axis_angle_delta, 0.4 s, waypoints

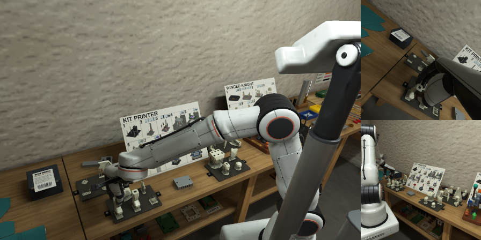R 329 556 96, 0 0 -100, 95 30 0, 19, tips 21 46 176, 34 87 178, 9 85 177, -14 57 89, -30 56 80. Base. Camera -382 518 853, 83 -22 -51, -22 -97 6

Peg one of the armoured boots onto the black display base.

position: 0.0 0.0 0.2; gripper: 0.4; thumb: 0.1 1.2 -0.4; index: -0.1 -0.8 -0.2; middle: 0.0 -0.6 -0.3; ring: 0.0 0.1 -0.5; little: 0.0 0.1 -0.4
